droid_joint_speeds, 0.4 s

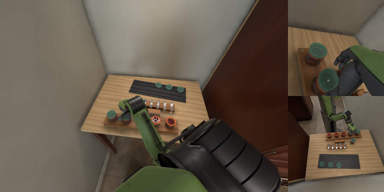R joints 3 -1 127 -93 -2, 458 -147 117, -1 0 -100, 100 3 -1, 70, tips 15 4 124, 24 89 125, 7 89 125, -10 40 65. Torso joints 808. Base. Camera 113 -43 698, 52 -36 -77, -57 -82 0

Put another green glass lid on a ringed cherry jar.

[0.25, 0.41, -0.06, -0.23, 0.69, 0.26, 0.000, 0.000, 0.000, 0.000, 0.000, 0.000, 0.000, 0.000, 0.000, 0.000, 0.000, 0.000, 0.000, 0.000, 0.000, 0.000]
